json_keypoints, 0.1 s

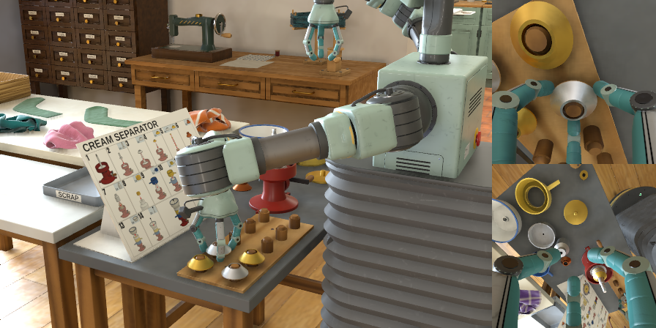R 438 -410 382, 0 0 -100, -47 88 0, 39, tips 0 -28 146, 24 14 146, -24 14 146. L 433 216 19, 0 0 -100, 99 13 0, 54, tips 0 34 147, 31 -18 147, -31 -18 147. Base. Camera -263 1374 675, 45 -84 -32, -88 -47 0
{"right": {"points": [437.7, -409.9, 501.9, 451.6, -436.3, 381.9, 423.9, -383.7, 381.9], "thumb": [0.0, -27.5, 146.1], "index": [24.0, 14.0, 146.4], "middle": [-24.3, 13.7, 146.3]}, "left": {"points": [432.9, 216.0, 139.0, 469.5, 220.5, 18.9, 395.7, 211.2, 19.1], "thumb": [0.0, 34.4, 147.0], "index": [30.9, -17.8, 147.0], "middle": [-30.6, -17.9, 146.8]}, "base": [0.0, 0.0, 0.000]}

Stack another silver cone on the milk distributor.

{"right": {"points": [437.6, -409.9, 502.0, 451.6, -436.4, 382.0, 423.6, -383.4, 382.0], "thumb": [0.0, -27.6, 146.1], "index": [24.7, 14.3, 146.3], "middle": [-24.3, 13.8, 146.3]}, "left": {"points": [433.8, 215.5, 146.8, 462.9, 219.1, 26.8, 404.1, 211.7, 26.9], "thumb": [0.0, 32.1, 146.1], "index": [28.4, -16.1, 146.0], "middle": [-28.3, -16.3, 145.9]}, "base": [0.0, -0.1, 0.000]}
